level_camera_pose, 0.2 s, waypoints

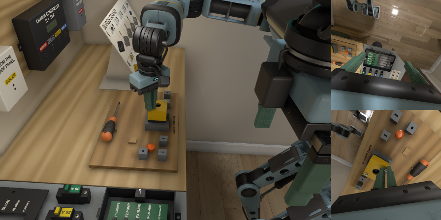R -34 471 619, 0 100 0, -75 0 -66, 8. L 142 226 209, 0 100 0, -1 0 -100, 110. Base. Camera 578, 1 62 79, 100 -2 0
R491618405500600500425500434008 L536557302500600500499500400110 B500500500

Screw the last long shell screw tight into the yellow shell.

R491618405500600500403500478000
